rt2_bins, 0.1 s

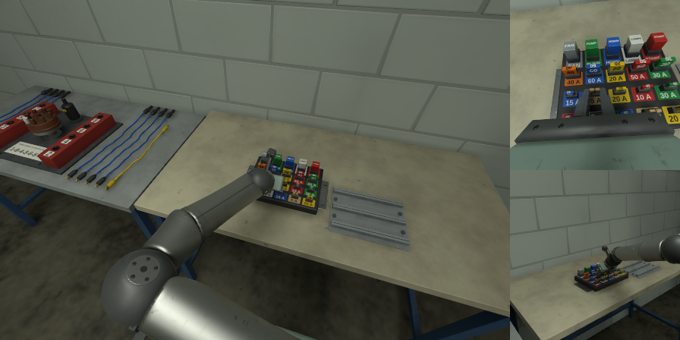R 572 281 64, 72 -1 -70, -1 -100 0, 18. Base. Camera 10 173 689, 67 20 -71, 28 -96 0

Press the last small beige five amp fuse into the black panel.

0 128 128 123 128 128 128 255 128 128 128
